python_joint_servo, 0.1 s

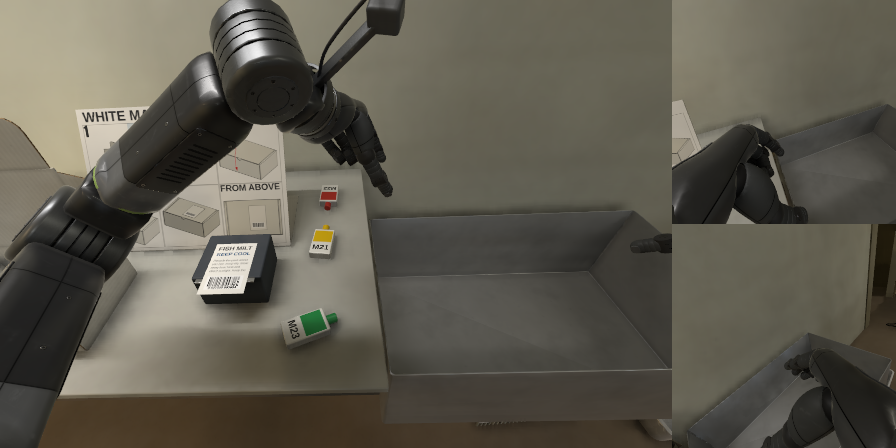R joints 55 73 -26 127 50 -70 110, 538 -303 200, 56 56 -61, 70 -71 0, 96, tips 15 -12 123, 21 106 124, 4 106 125, -13 107 122, -28 104 102. L joints 95 32 -52 110 62 -93 89, 539 54 249, 10 -51 -86, -98 -21 0, 47, tips 15 -4 125, 15 -89 126, 6 -44 74, -10 -40 66, -22 -39 60. Torso joints 178. Base. Head 14 31. Camera 168 19 467, 73 21 -65, 24 -97 -4
right.servo_j([0.966, 1.269, -0.452, 2.217, 0.876, -1.216, 1.923])
right.gripper.move(0.096)
right.move_thumb(0.015, -0.012, 0.123)
right.move_index(0.021, 0.106, 0.124)
right.move_middle(0.004, 0.106, 0.125)
right.move_ring(-0.013, 0.107, 0.122)
right.move_little(-0.028, 0.104, 0.102)
left.servo_j([1.659, 0.566, -0.914, 1.918, 1.076, -1.621, 1.549])
left.gripper.move(0.047)
left.move_thumb(0.015, -0.004, 0.125)
left.move_index(0.015, -0.089, 0.126)
left.move_middle(0.006, -0.044, 0.074)
left.move_ring(-0.010, -0.040, 0.066)
left.move_little(-0.022, -0.039, 0.060)
torso.move(0.178)
base.move(0.000, 0.000, 0.000)
head.move(0.243, 0.542)

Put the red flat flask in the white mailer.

right.servo_j([0.969, 1.266, -0.453, 2.219, 0.874, -1.221, 1.924])
left.servo_j([1.657, 0.569, -0.912, 1.920, 1.078, -1.620, 1.548])
left.move_index(0.015, -0.090, 0.126)
left.move_little(-0.021, -0.039, 0.060)
base.move(0.013, -0.034, -0.001)
head.move(0.245, 0.542)
